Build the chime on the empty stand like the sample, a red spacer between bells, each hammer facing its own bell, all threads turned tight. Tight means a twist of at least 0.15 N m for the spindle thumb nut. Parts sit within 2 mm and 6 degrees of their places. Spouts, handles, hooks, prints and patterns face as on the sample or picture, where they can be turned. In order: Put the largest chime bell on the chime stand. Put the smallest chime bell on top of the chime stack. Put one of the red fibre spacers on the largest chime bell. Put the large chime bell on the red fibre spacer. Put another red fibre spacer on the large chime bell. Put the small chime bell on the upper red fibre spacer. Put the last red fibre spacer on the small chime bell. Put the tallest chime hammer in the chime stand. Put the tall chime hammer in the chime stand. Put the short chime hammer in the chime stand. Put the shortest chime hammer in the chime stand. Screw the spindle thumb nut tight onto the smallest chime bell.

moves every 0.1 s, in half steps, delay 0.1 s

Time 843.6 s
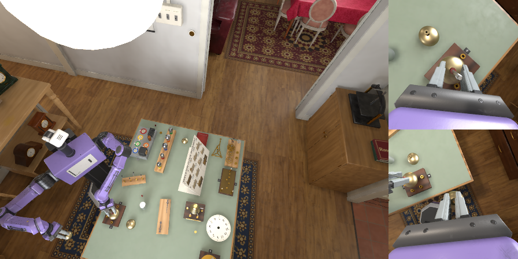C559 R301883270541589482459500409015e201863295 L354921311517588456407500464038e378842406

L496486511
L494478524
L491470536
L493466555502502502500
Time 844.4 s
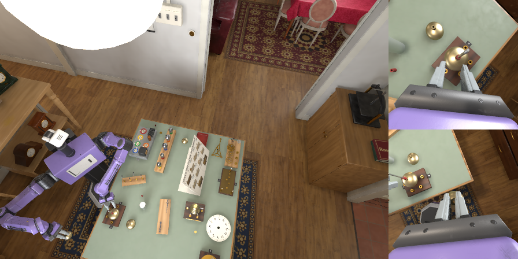C559 R300883270541589482459500409015e201863295 L356913322515588456405500467038e382836418

L597508454504510501500
L599524421502510502500
L593534406502510502500
L588540401502508500500
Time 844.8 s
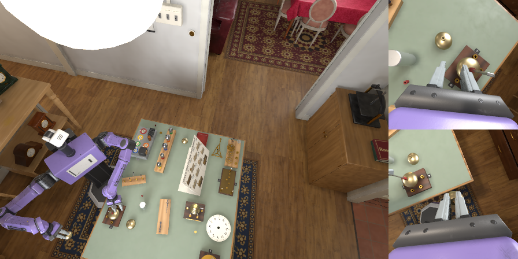C559 R301883270541589482459500409015e201863295 L371915313512589457404500473038e384843415

L582544402502508500500
L572546410500508500500
L560548425500508500500
L542548447
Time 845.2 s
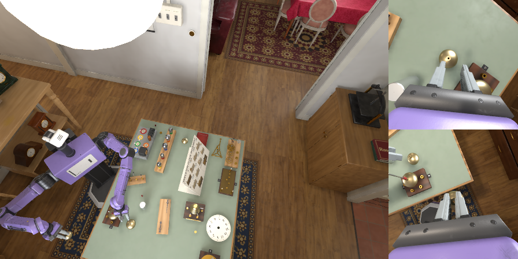C559 R301883270541589482459500409015e201863295 L383922299509590458403500477038e382853404

L524546467
L511538484
L503530493
L502518498
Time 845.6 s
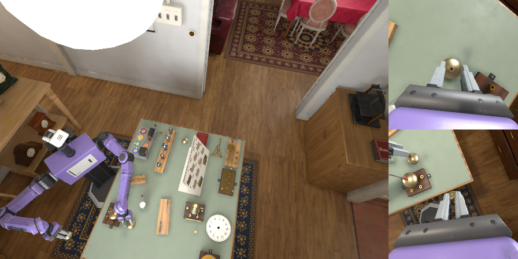C559 R301883270541589482459500409015e201863295 L386928295509590458402500478038e380859400

hold
hold
hold
hold
L500512500
